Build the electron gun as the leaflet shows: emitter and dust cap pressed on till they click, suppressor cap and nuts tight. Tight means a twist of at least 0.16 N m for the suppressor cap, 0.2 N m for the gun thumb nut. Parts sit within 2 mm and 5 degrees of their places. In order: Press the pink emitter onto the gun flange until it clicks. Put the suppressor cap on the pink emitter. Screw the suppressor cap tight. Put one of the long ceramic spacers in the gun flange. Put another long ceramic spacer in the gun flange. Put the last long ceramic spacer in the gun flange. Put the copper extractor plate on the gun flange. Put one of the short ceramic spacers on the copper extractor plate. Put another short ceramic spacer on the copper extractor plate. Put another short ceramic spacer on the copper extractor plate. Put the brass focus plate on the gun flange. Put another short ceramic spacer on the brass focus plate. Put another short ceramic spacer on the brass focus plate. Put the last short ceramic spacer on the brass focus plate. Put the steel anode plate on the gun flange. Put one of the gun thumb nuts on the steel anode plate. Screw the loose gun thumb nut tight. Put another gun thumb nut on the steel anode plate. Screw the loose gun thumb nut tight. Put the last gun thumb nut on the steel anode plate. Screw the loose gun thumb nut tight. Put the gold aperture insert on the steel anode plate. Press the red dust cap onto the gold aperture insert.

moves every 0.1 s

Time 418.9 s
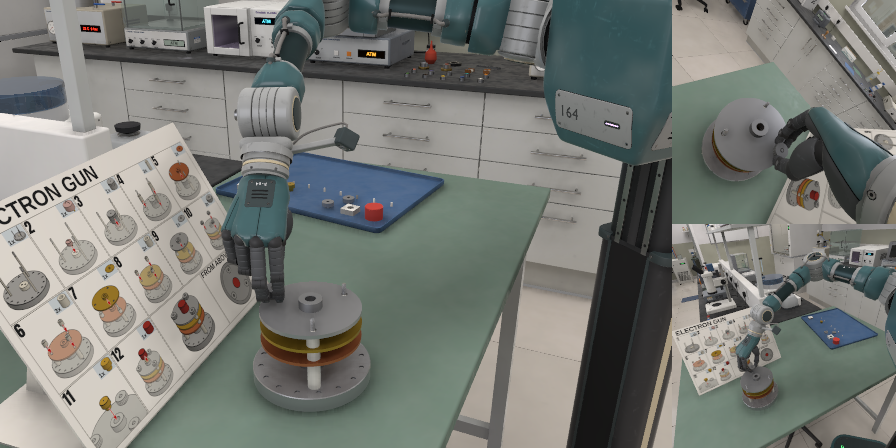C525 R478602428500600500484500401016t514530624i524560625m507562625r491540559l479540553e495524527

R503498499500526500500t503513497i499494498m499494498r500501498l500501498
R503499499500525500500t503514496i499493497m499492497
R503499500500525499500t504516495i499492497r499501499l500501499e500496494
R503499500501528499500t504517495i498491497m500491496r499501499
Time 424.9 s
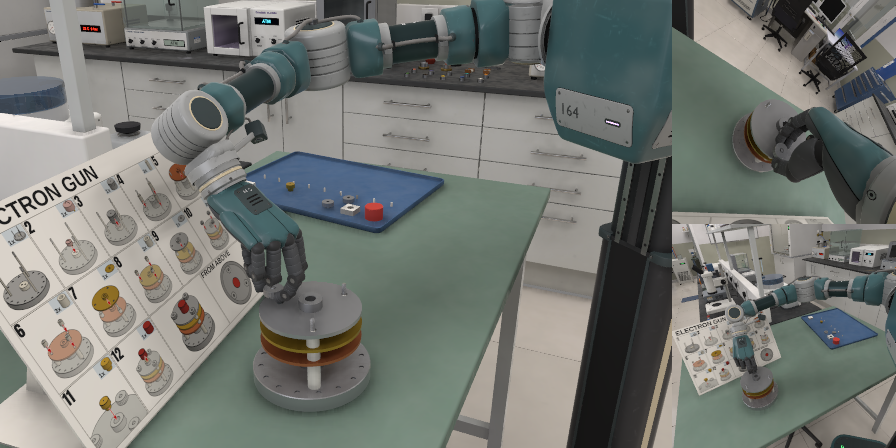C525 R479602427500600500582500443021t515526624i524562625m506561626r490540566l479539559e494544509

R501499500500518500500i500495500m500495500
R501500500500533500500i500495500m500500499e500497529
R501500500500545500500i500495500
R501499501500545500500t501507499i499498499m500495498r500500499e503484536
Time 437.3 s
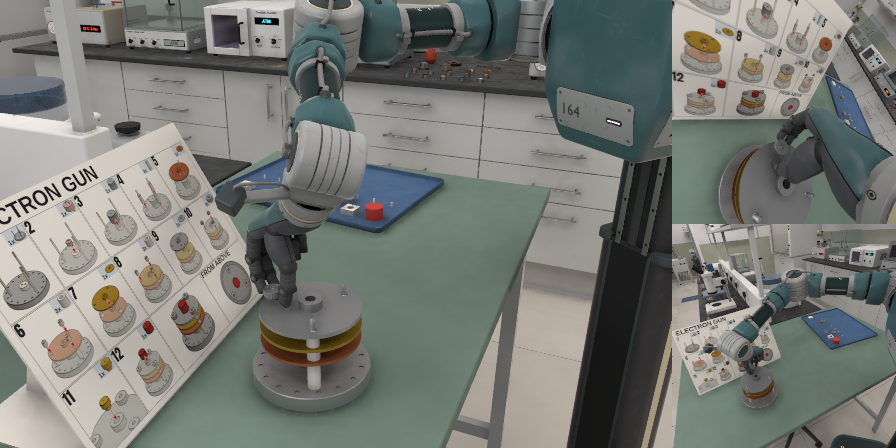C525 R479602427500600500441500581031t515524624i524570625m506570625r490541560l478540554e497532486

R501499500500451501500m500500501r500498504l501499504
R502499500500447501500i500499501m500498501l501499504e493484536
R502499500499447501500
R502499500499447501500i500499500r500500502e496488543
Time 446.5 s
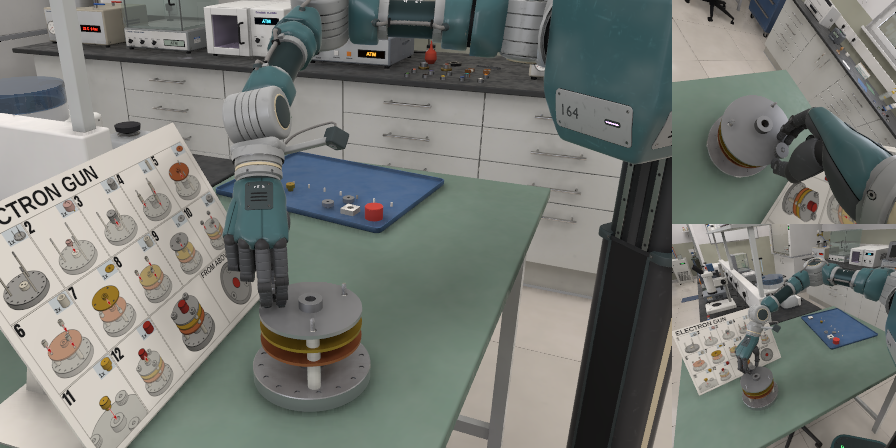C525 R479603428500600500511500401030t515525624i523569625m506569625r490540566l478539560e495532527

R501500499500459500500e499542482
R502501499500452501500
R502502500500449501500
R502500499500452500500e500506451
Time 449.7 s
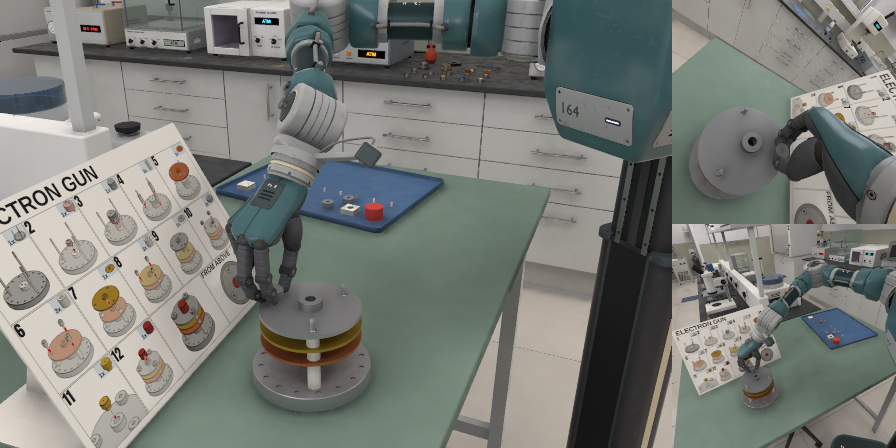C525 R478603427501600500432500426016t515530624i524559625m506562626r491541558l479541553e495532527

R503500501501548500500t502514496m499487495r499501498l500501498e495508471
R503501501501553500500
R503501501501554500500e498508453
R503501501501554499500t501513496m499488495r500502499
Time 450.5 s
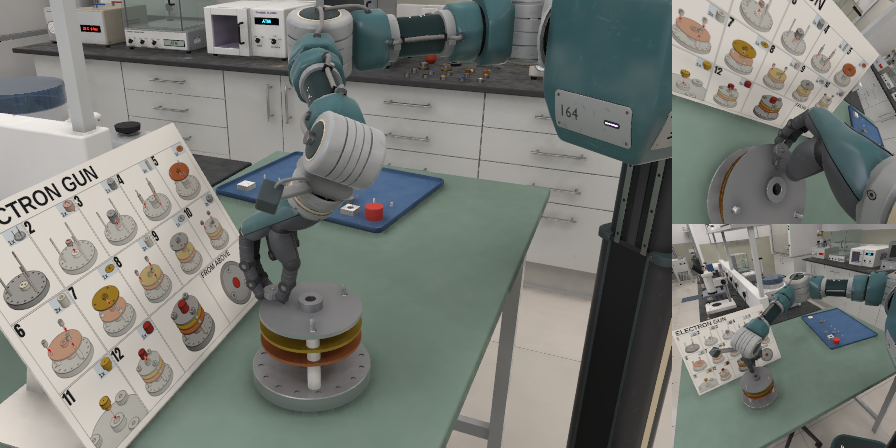C525 R478602428499600499427500569016t515529624i524559625m506562626r490543556l478541551e495537494

R506501500502553498500e511491460
R506502500501537499500e508496474
R507501499501516499500i499494498
hold
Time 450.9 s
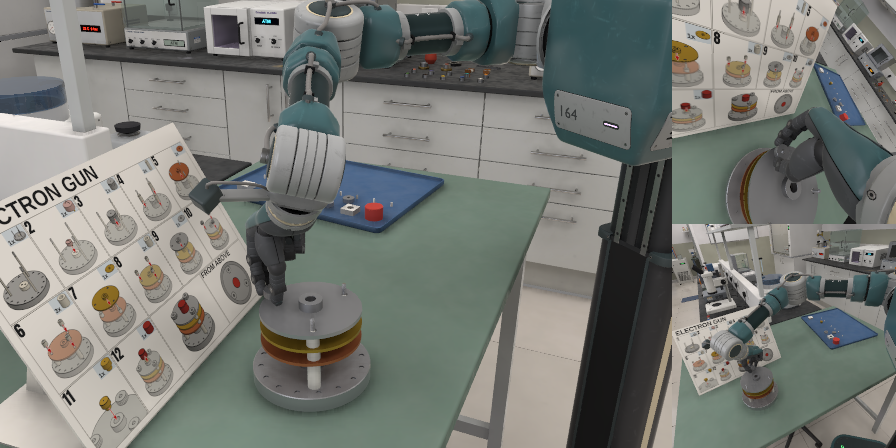C525 R477602428499600500463499593018t513528624i524557625m507566627r490543556l478541551e498534483

hold
R502499500500500500500t505515496
hold
hold
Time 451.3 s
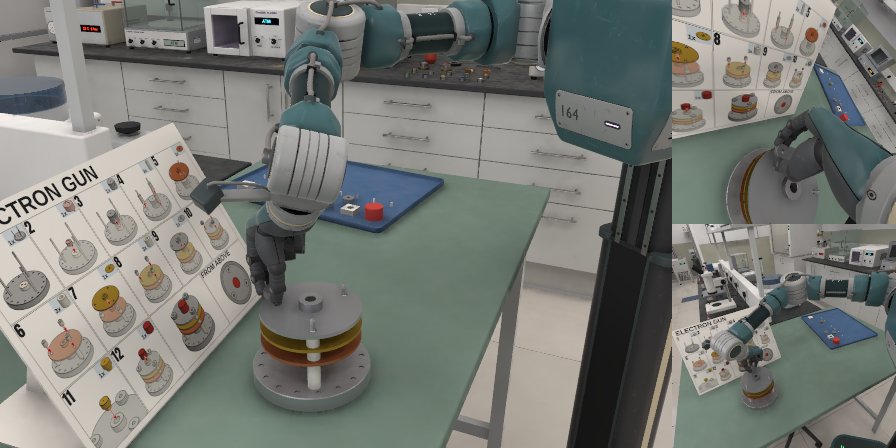C525 R477602428498600500463499593018t513528624i524557625m507565627r490543556l478541551e498534483

Ri499496498m499483492
R501500500500500500500
hold
Ri499496499m499481491
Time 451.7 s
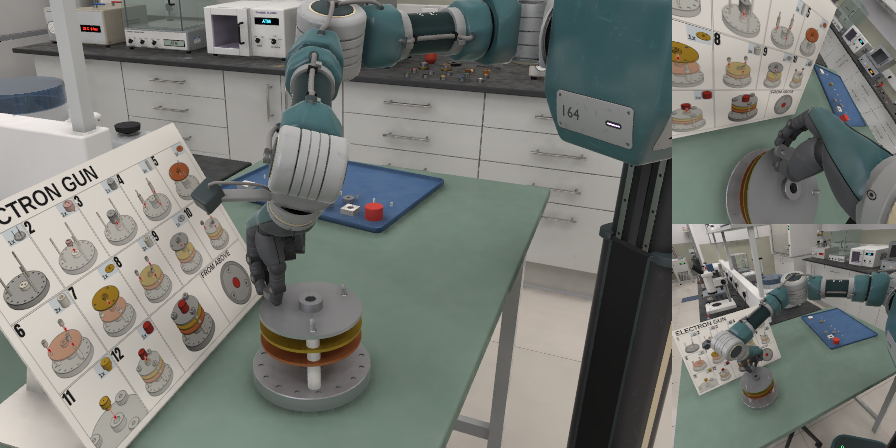C525 R477602428498600500462499593018t514528624i524557624m507565627r490543556l478541551e498534483

hold
Rt504513497i499497500m498484493
R504500499500500499500t502506499i500499500m498494498
R508501498500500498500t500501500i500501500m499501500
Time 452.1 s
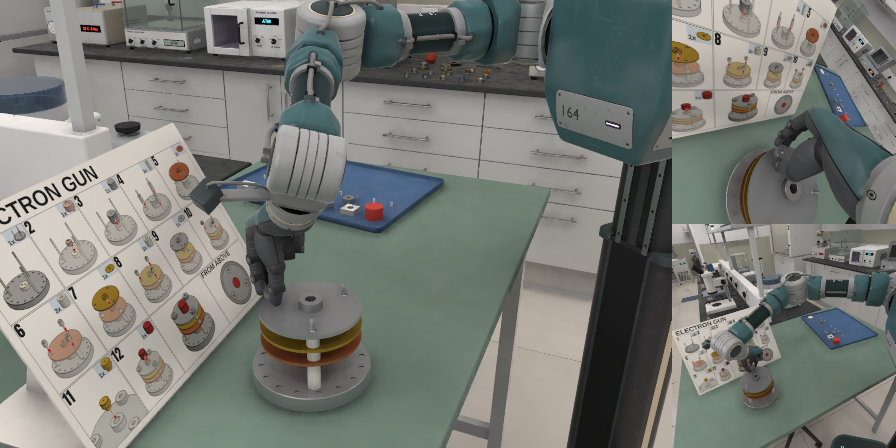C525 R477602428499600500462499593019t514527624i524557625m507565627r490543556l478541551e498534483

R509502498500499498500t500499500i500501499m500502500
R507502498500498499500t499498500i500502499m500502500
R506502499500497499500t499497500i500501499m500502500
R505502499500495499500t499494500i500503500m500504500
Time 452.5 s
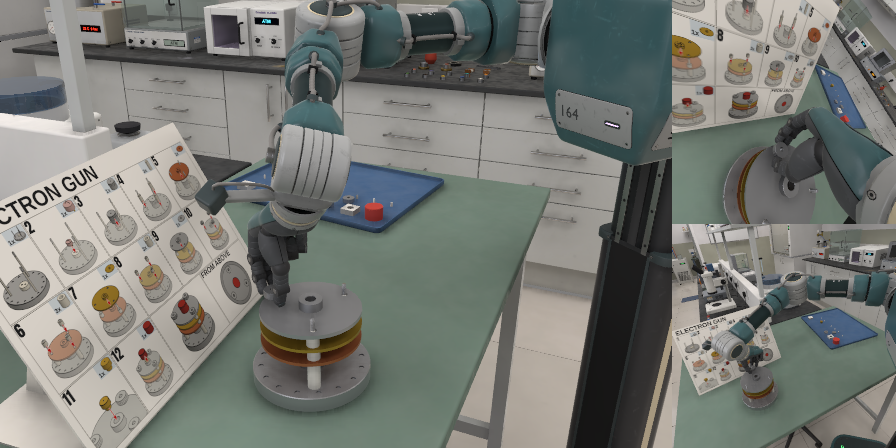C525 R478602428500600500459500591024t514526624i525562625m507568627r490543556l478541551e498534483

R504501499500491500500t500494500i500508500m499504499r500499502l501498503
R503501500500484500500t500494500i499509500m499503498r500498506l500498505
R502501500499470500500t500495500i499508499m499500498r500498505l500499504
R501501500499456500500i499502500r500497505l500499502e493486526
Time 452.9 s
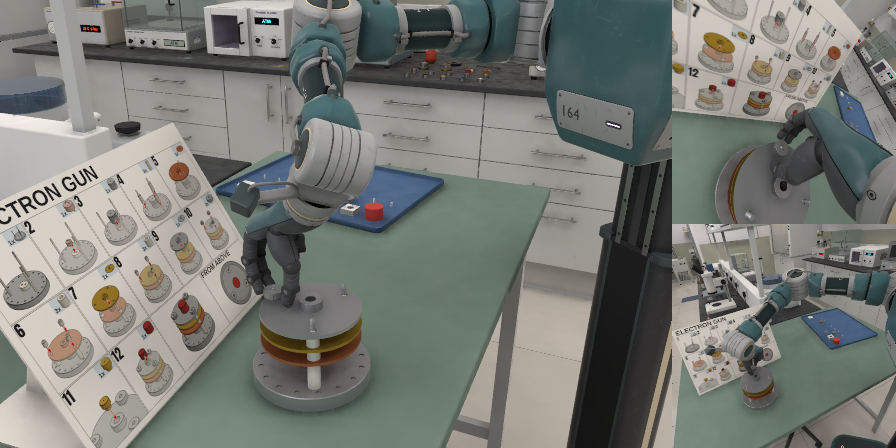C525 R479603427500600499430501572035t515521624i524571625m506571625r490541561l478540555e497532487

R501500500500449501500m500498500r500498503l500500502
R502500500500447501500i500498501r500499503e494485535
R503500500500447501500t499499501l501500502
R502500500500447501500r500500502l501500502e497490543
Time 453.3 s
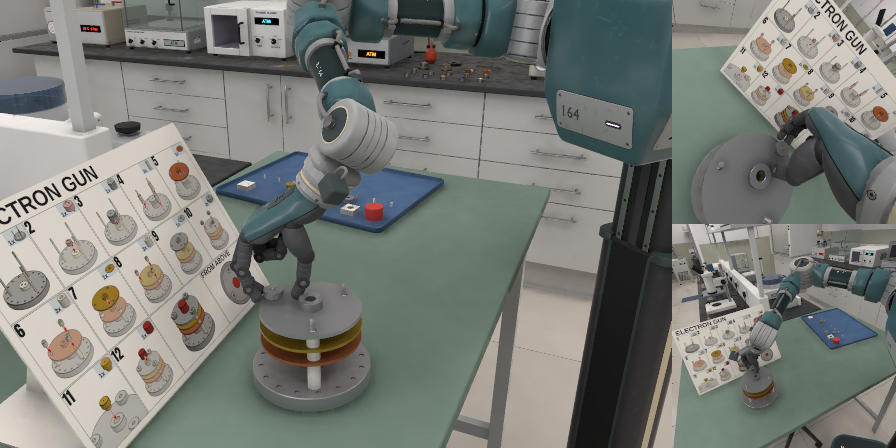C525 R479603427500600500400500501035t516520624i524570626m506569625r490539564l478539557e494526503

R502500500500446500500t499500501r500500502
R501500500499447500500t499501500r500501501l500500502e501495544
R501500500499450501500r500501501
R503500500499454501500t499505499i500495499m500499500e504491526
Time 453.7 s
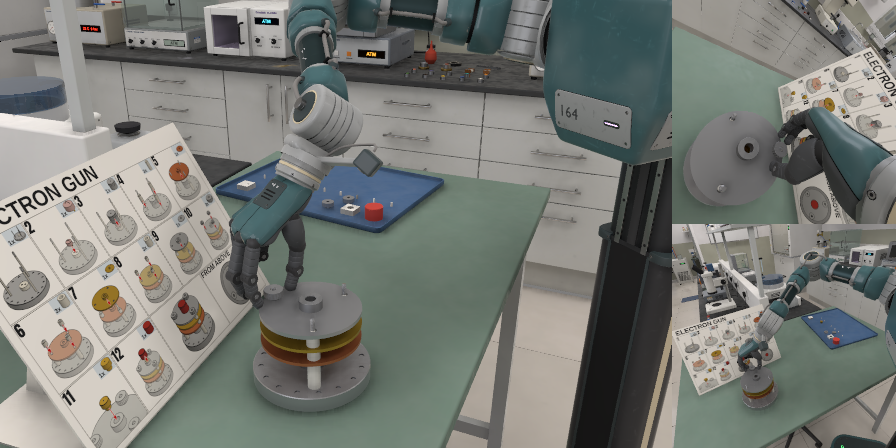C525 R477603428500600501427501431037t516521624i522575626m506569625r490540566l479539559e494523520

R505500499499459500500t500511498i500490498m500496499r500501499l500500499
R507500497499465500500t501517496i501485497m500493498r500500497l501500497e503487506
R509500496499471499500t501515497i502484497m500493498e501492499
R511499495499473499500r500500497l501501497e499506503
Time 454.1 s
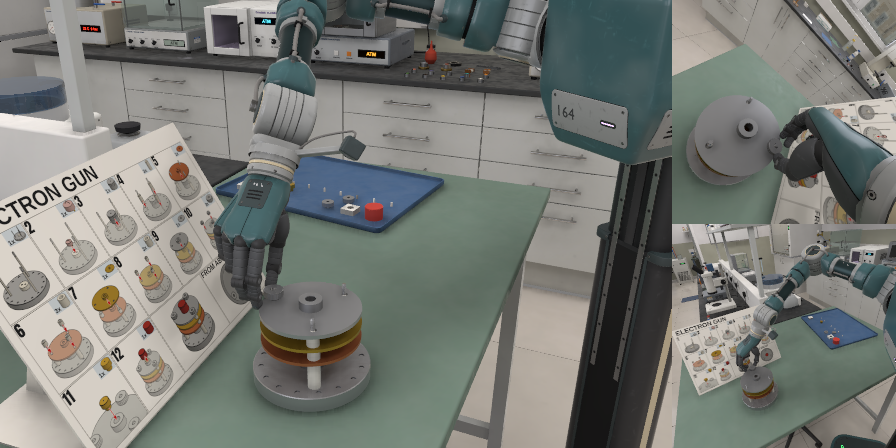C525 R475603429499600501466501406021t516534622i519575626m506563623r490540563l479539557e496517524

R513499496499472499500t499490503i504493499m500506502r500500502l500500502e497526509
R515500497499470499500t499487503i505493499m500507502r500500502l500500502e496543511
R515502498500468498500i506493499e496553507
R516503499501466497500t500496501i507492499r500500502l500500502e498553499
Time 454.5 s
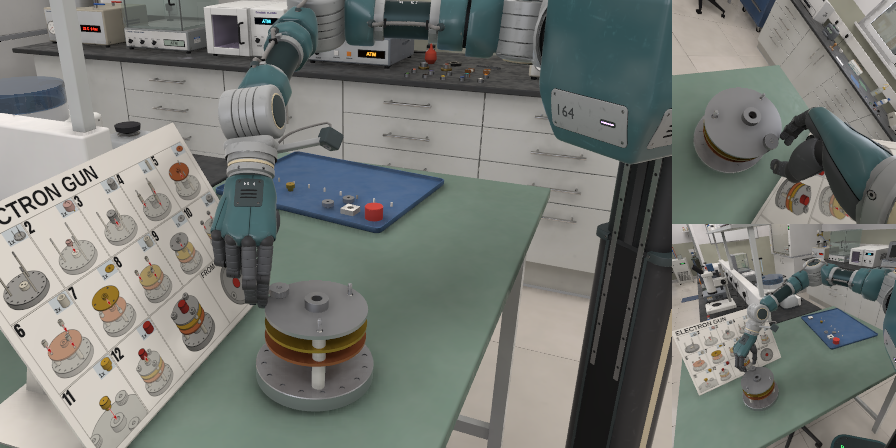C525 R474602427497600499507500400034t515522625i518574626m506569625r490540565l479539558e495530528

R516503500501460497500t500501499i507491498e499548488
R517505501502452497500t500502499i507490498e498536472
R519507502503446497500i508491498e498524458
R509502500501445499500i503500501e499513447
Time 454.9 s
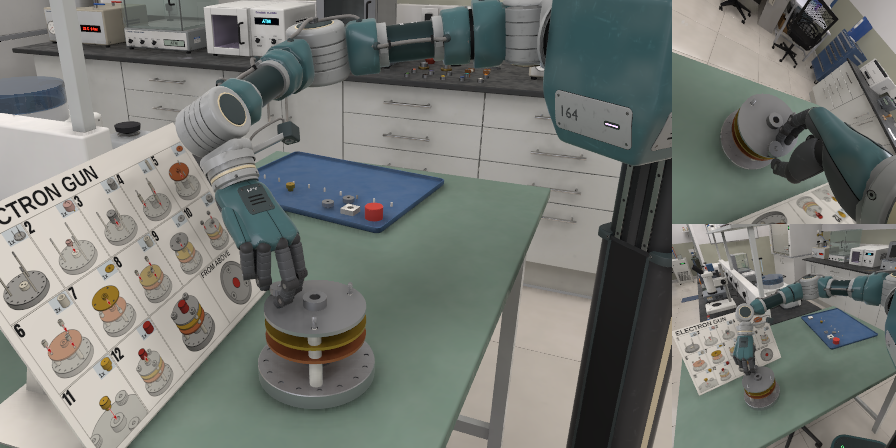C525 R479602427498600500569501428027t515524624i525564624m506569625r490540566l479539560e494544519

R501501499500457499500i499504501e500506453
R499501499500479498500i498505501
R500500500501494499500i499504501
hold
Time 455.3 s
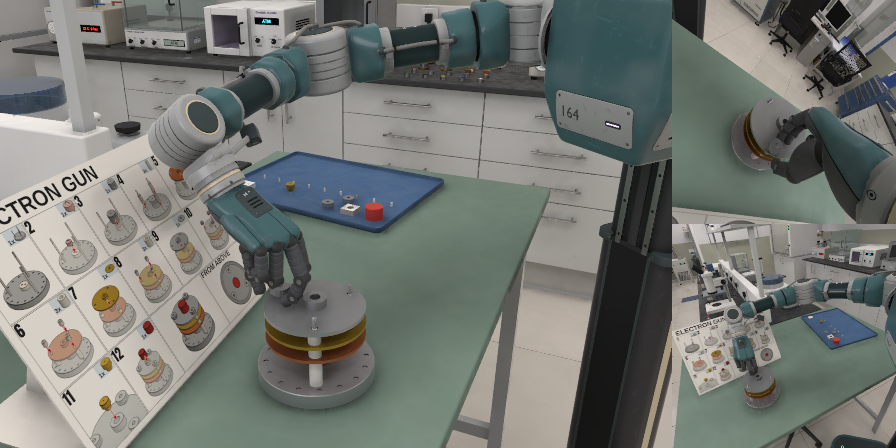C525 R479603427500600499587499451030t515524624i524568625m506570625r490540566l479539560e494546507

Ri500502501
Rt500505500i500496500m500495500
R502501500500501500500i500495500
R501501500500502500500i500495500m500495500
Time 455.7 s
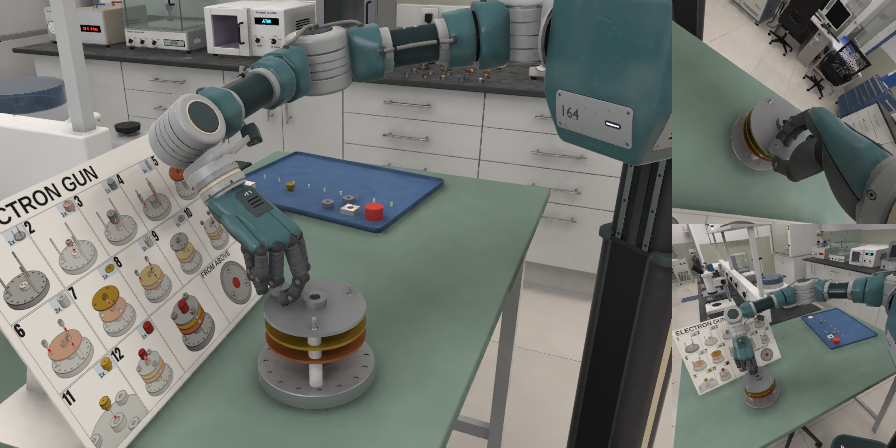C525 R479602427501600499587499450023t515528624i524566626m506565625r490540566l479539560e494546507

R501501500501503500500t500504500i500494500m500495500
R501501500501503501500t500503500i500494500m500495500
R500501500500504501500t500503500i500493500m500495500
R500501501500508500500t500501500i499499499m500495500
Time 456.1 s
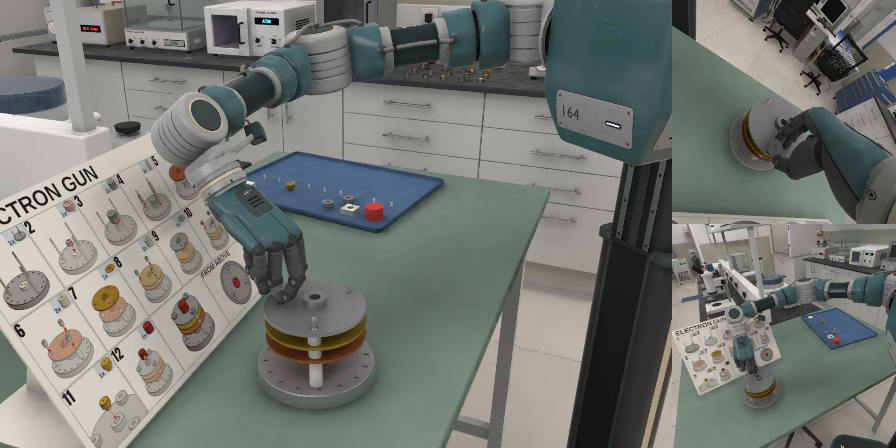C525 R479602427500600500584499445016t515531624i525564627m506560625r490540566l479539560e494546508

R500501501500514500500t500499500m500495500
R500501500500525501500m500495500
R500500500500540501500m500495500e501495537
R501500500500547500500m500495500
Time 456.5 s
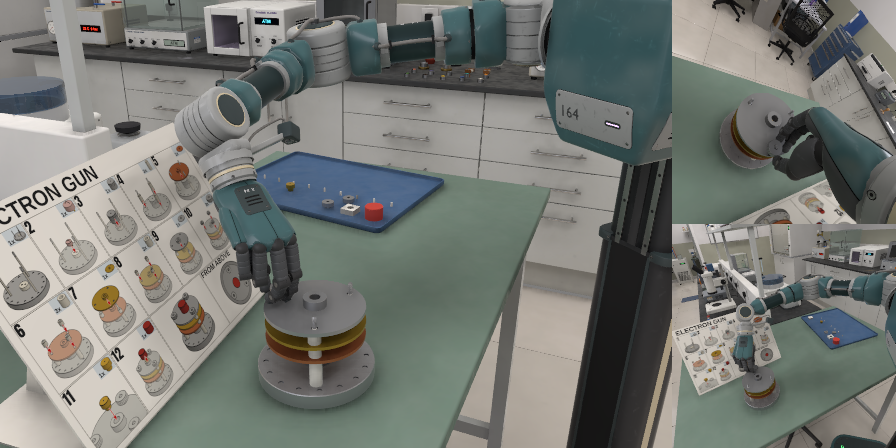C525 R478603428500600501550501414014t514530624i523563625m506553625r490540566l479539560e494545519

R502500500500545500500t501504499i500499500m500499499e502479530
R503500499500541500500t501511497i500495499m500497498r500500498l500500498
R503499499499537500500t503518495i499493498m500496497r500500497
R505499498499533500500t504518495i499493498m500495497l501500497
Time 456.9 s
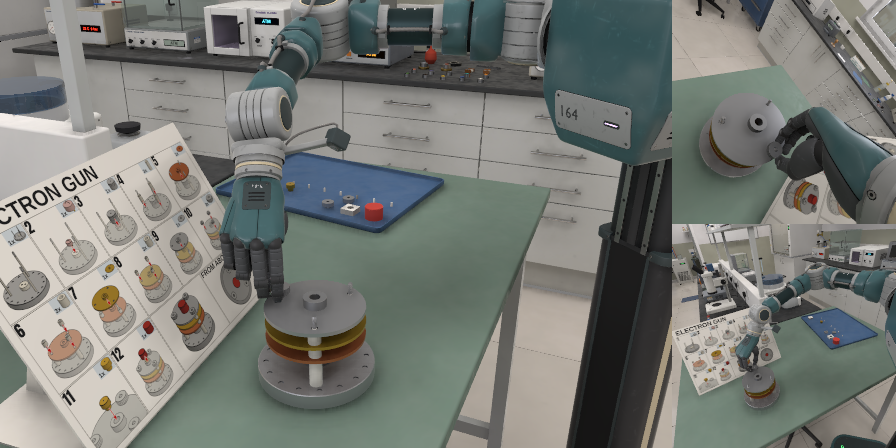C525 R478603429500600501493501400006t511533623i523560624m506549623r491540564l479539558e495535529

R506499497499531499500r500500497
R506499496500531499500t507515495i499494498m500498499r500500497l501501497e500500501
R506499496500533500500t508515496m499498500
R506499496500535500500r500500497l500500498
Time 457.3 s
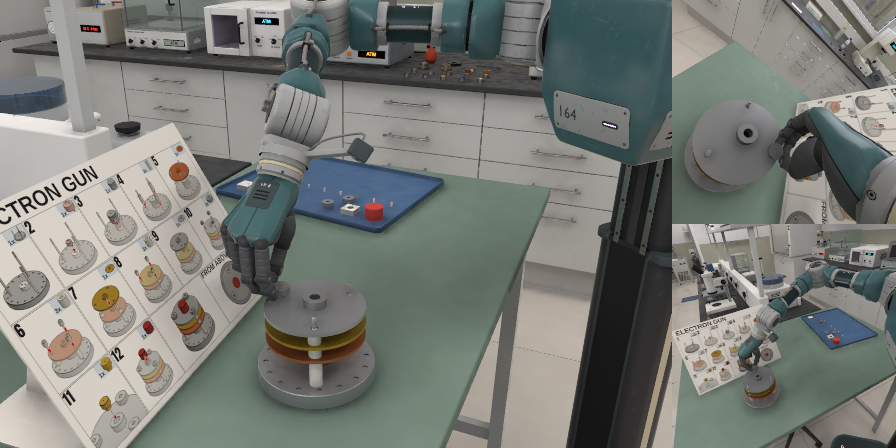C525 R477603429500600501447501415001t506537622i523557623m506548623r491540561l479540555e495534530

R507498495500539500500m499497499r499500497l500500498
R507499494500546500500t510513496i500496499m500496498l500500498
R507499493500551500500m500495498r500501497l500500498e495505463
R507499492500553500500t512513497r500501498l500501498e497504454
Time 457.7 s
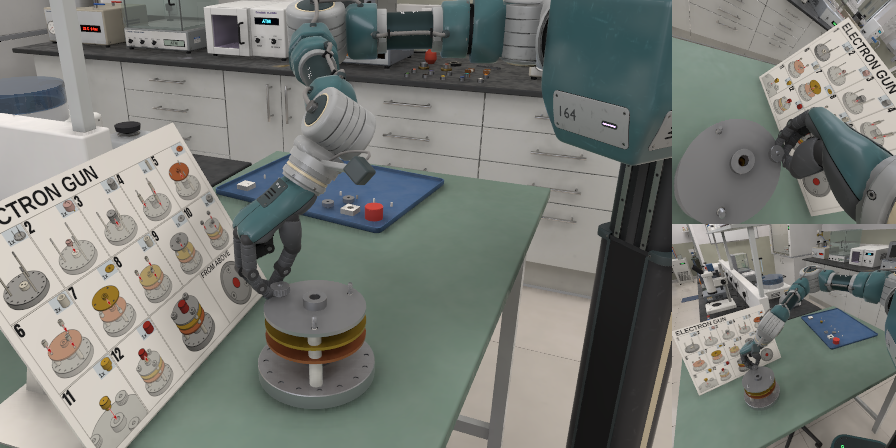C525 R477603430500600500404500470000t502539621i523555623m506549624r490540558l479540553e494536520

R506499491500553500500e499507452
R506500491500553500500t515512498m500494497r500501499e502511452
R506499491500553500500i499497500m500492497r500501499l500501499e505510451
R506500491500553499500e507493451
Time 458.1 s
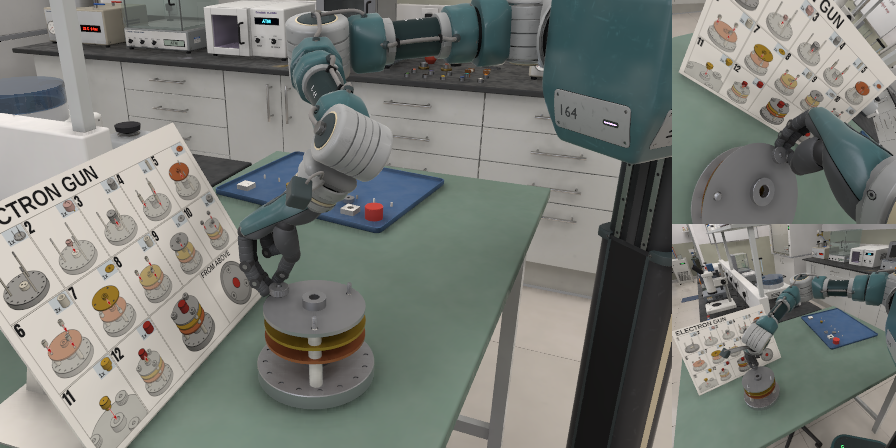C525 R478603430500600500412500548000t501550617i523553623m507553626r490541556l478542551e494540500

R506500491501553499500r499502499e509480451
R506500490500553499500e511489457
R506500490500543500500e509497468
R507501491500522499500t514497503i500497499m497485493e505500483
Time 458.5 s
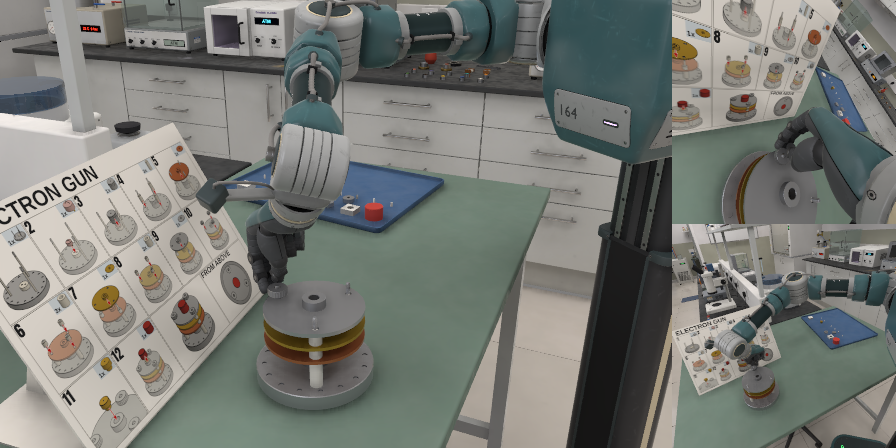C525 R477603430499600501462498592000t503557615i522552623m509556627r490543556l478542551e498535484

hold
hold
R509500490499500499500t513494505m498484493
Rt513489507i500503501m499486494r500500501
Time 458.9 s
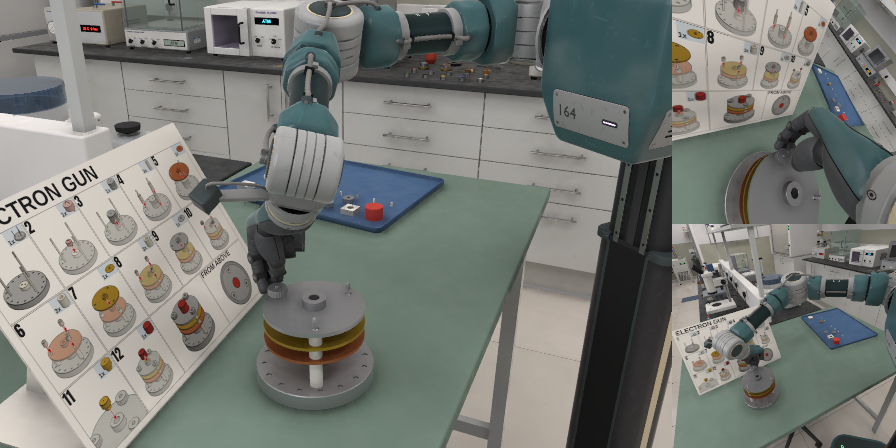C525 R477603430499600501464498593000t503557614i523550623m506558628r490543556l478542551e498534483

Rt513486508i500504501m499488495r500499502l501499502
R508498491r500499503l501499503
R508495491
R507490490r500499503l500499502
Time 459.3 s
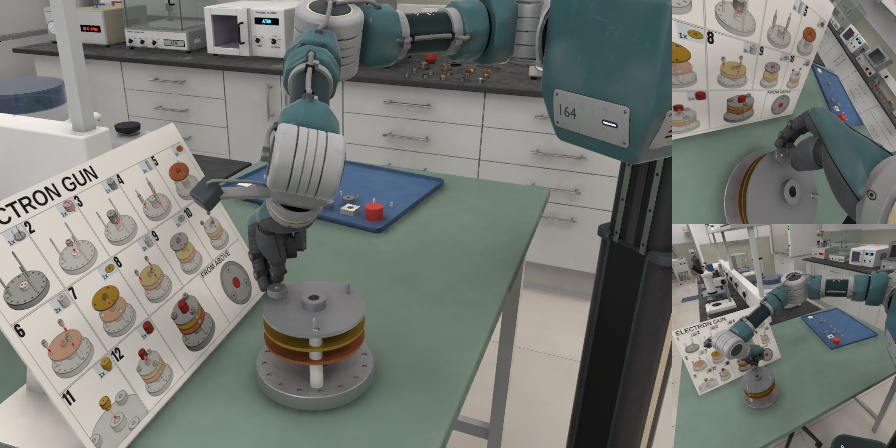C525 R478601429499600501464499593000t507556616i523555624m507560630r490542559l479541554e498534483

R507489491e502486497
R505490494499500499500t506492504i500497500m499484493r500500501e502483497
R504488495t502497502i500496499m499482492r500500499e501489500
R503491497t502499501i500498500r500501499l501501499
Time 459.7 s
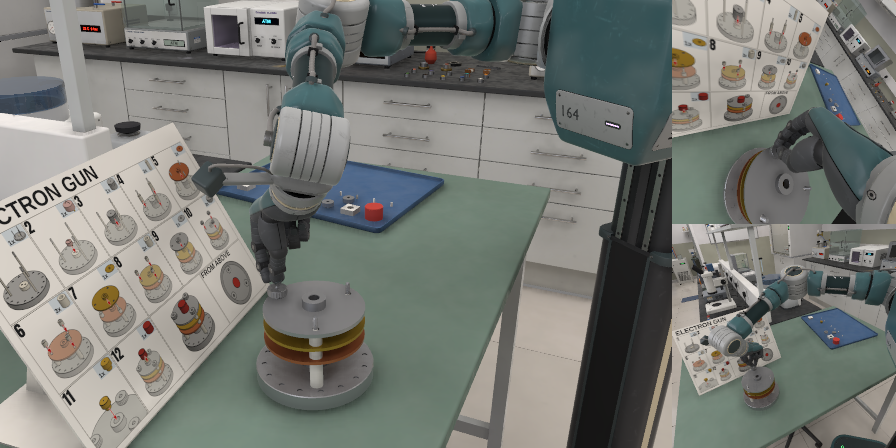C525 R479597427500600500463500593000t514546622i523554624m506552627r490541560l478540555e499529482

Ri500498499m499488494
R501498500t501503499
Rt501504498i499497499m500494496r500500499
Rt501505498i499497499l500500499
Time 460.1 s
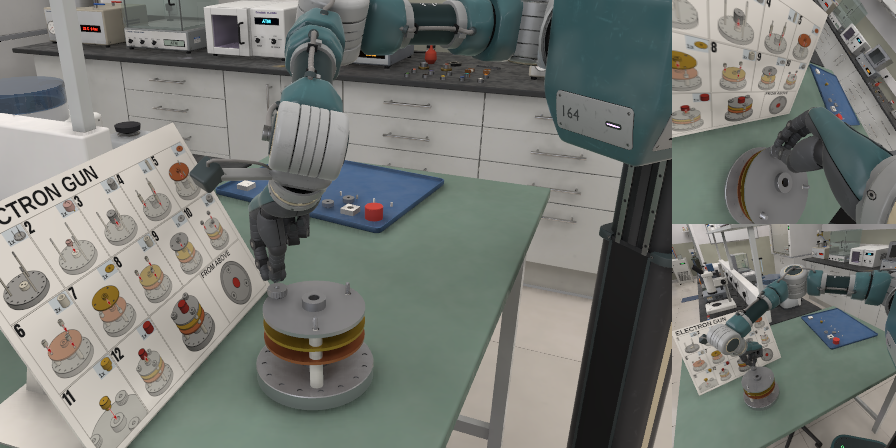C525 R479596427500600500463500593000t515545622i523554624m506550626r490542559l479541554e499528482

Rt501506498i499496499m500493496
Rt500497501i500501500m500497498r500501497l500500498
Rm500498499r500501499l500500499
R502499500t501496501r500500501l500500501
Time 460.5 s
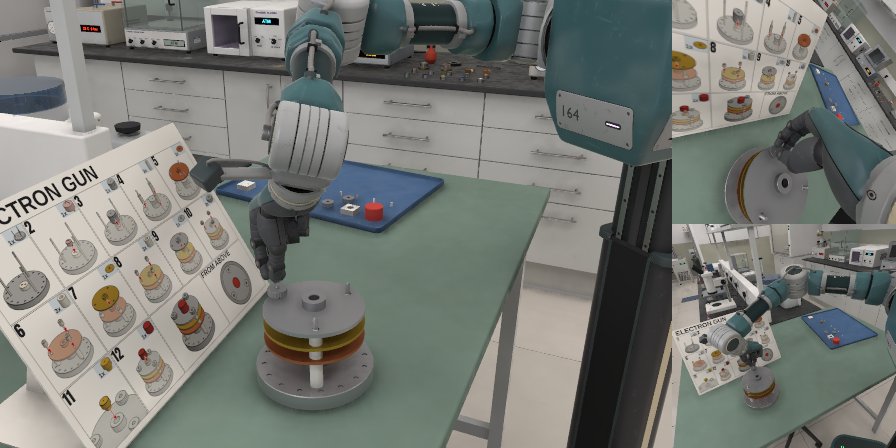C525 R479596428500600500464500593000t515543622i523555624m506551626r490543557l478541552e498528482

R502498501e501494499
Rt500498500r500499502l501499502
Rt499500500
Rt500507498i500497499m500496497
Rt499497502i501500501m500501500r500499507l500499506
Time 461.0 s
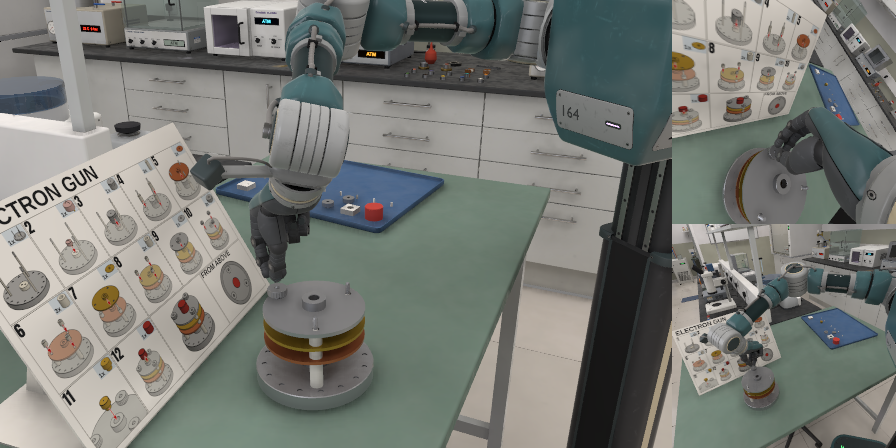C525 R479596428500600500464500593000t516542623i523554624m506549625r490541560l479540554e499526482

R501499500t499492502i501505501m500510500
Rt499486502i501510501m501515501r500499505
Rt499483500i500515500m500519500l500500501
Rt500488500
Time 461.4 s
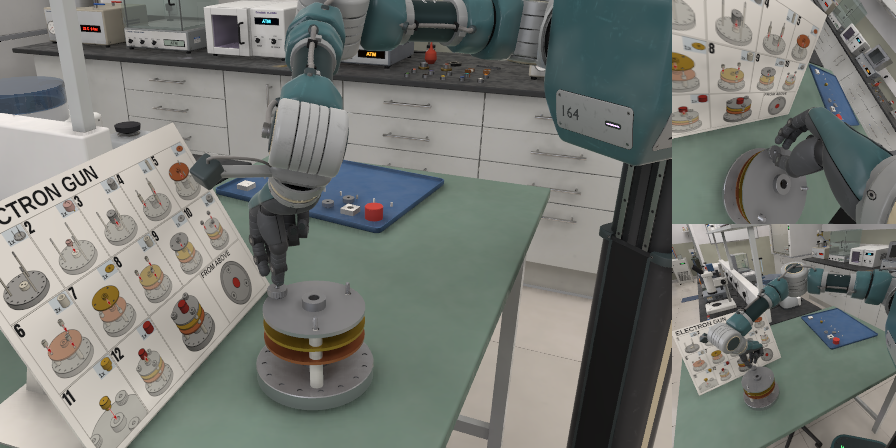C525 R479596428500600500464500593018t515530625i524563625m507563625r490540566l479539560e499526483

hold
hold
Rt500499500
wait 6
R502503500
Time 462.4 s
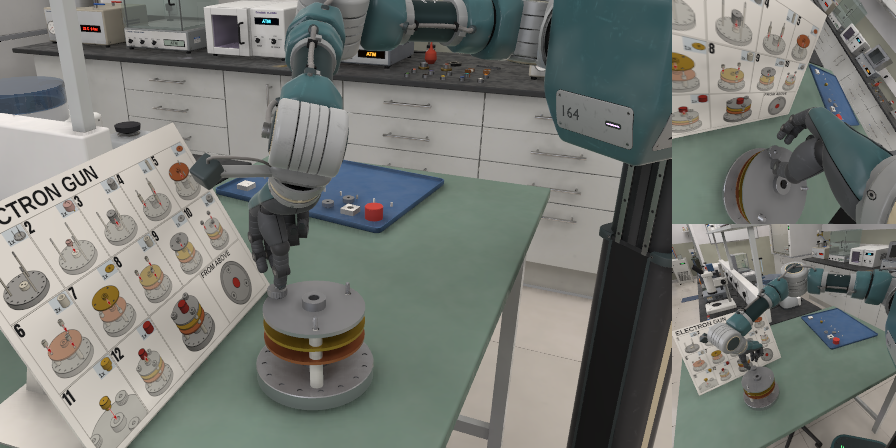C525 R479596428500600500464500593032t515524624i524570625m506570625r490540566l478539560e499526482

R503507500
R503508500
R502507500
R502507500
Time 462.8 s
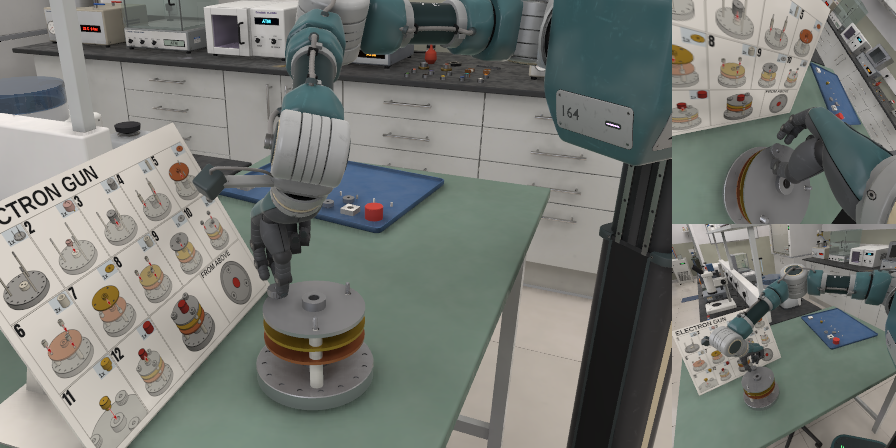C525 R479599428500600500463500593032t515524624i524570625m506570625r490540566l478539560e498528482

R502507500
R501506500
R501505500
R502503500
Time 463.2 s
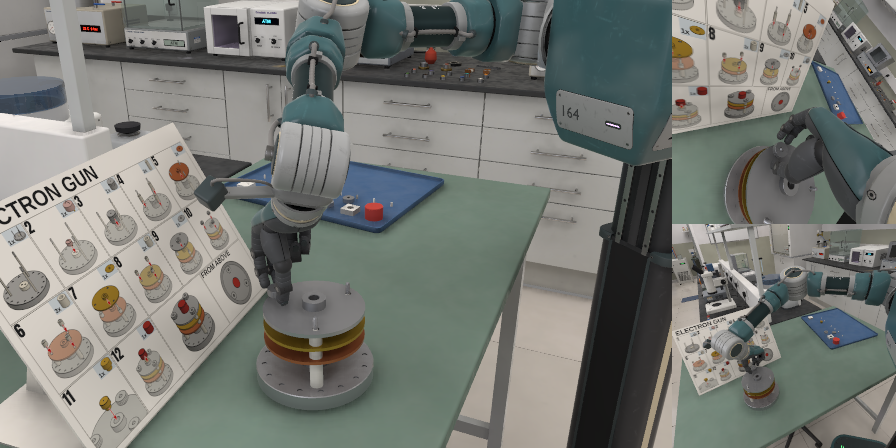C525 R479602428500600500464500593032t515524624i524570625m506570625r490540566l478539560e498530482

hold
hold
R501500500
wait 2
R501500499500499500500t500503500m500499500
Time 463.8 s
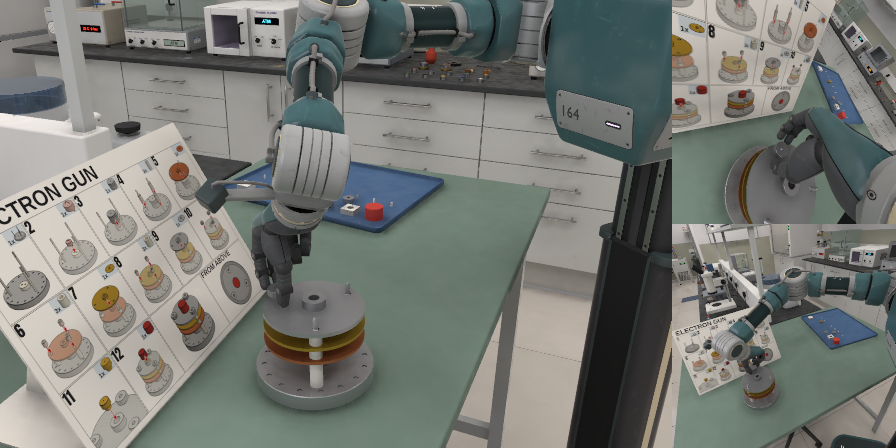C525 R479602428500600500463500593032t515523624i524570625m506570625r490540566l478539560e498530482

R501500499500498500500t501510498i499496499m500496499r500500498l500500498
R502500500500498501500t501516496i499493499m500493498r500500497l501500497
R502500500500498501500t500498500i500500501m500500501r500500501l501500500
R501499500500497500500r500500502
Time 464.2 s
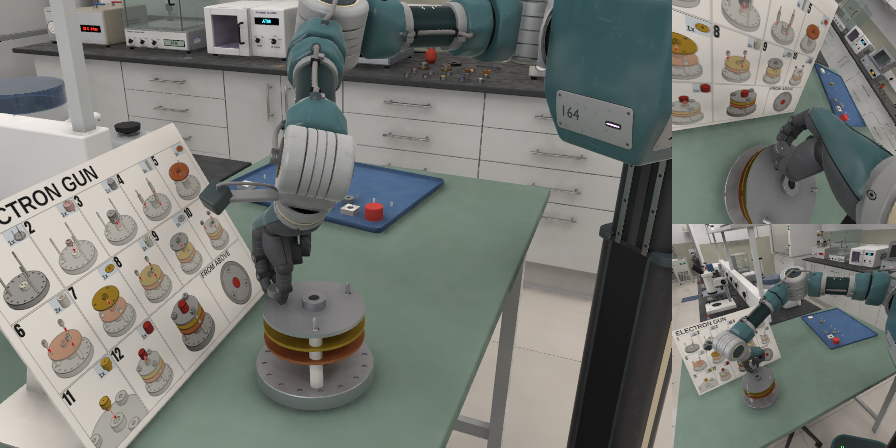C525 R479602428500600500460500592022t516530623i523567625m506566624r490540565l479539558e498530482

R501499500500496500500t499491502l500500502
Rt499496501i500501500m500503501
Rt500499500m500503500
Rm500503501
Rt500501500m500503501
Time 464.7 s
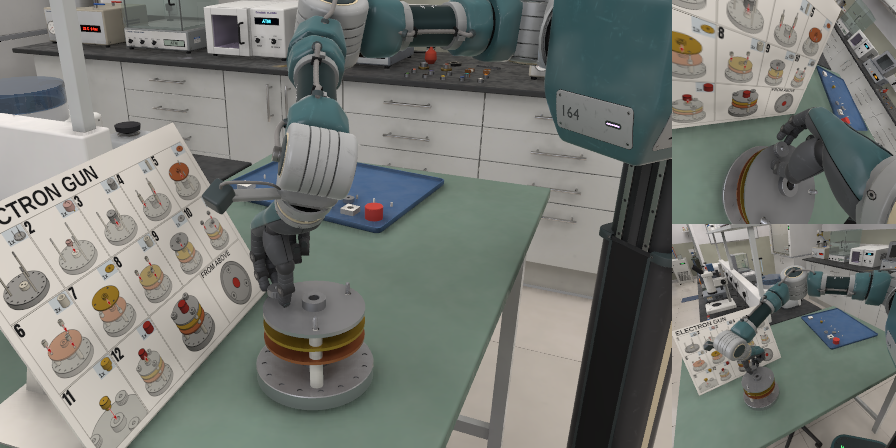C525 R479602428500600500458500591031t515524624i524569626m506569625r490540566l479539559e498530483

R501500500500497500500
R501500500500490500500
R501500500500481500500
R502499499500466501500m500500499
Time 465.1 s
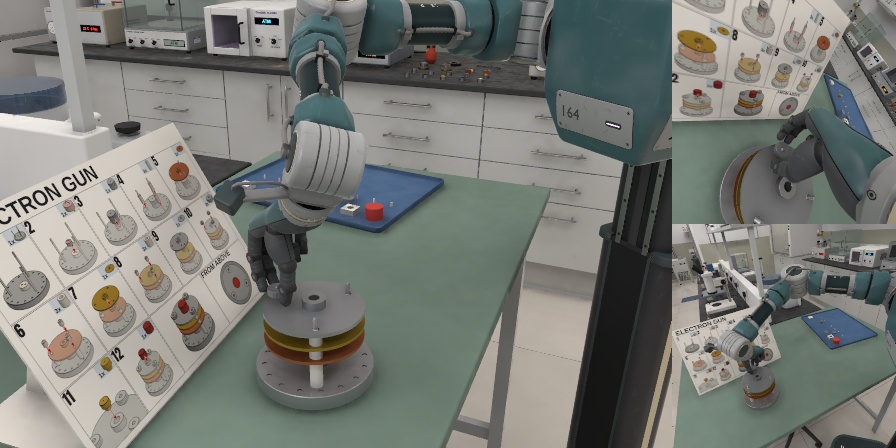C525 R479602428500600500444500583031t515525624i524569626m506571626r490540566l479539559e498528485

R502499499500455501500m500499499e494485526
R502499500499451500500
R502499500499450500500m500499500e495485534
R501499500500450501500
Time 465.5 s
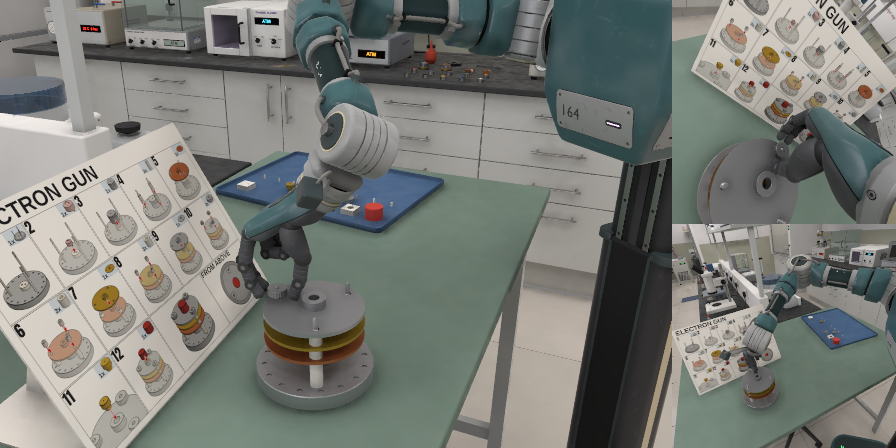C525 R479602428500600500403500526030t515525625i524569626m506570625r490540566l479539559e495522498

R501499499500451501500
R501499499499451500500e499494542
R501498500499450500500
R501499500499450500500e502496538
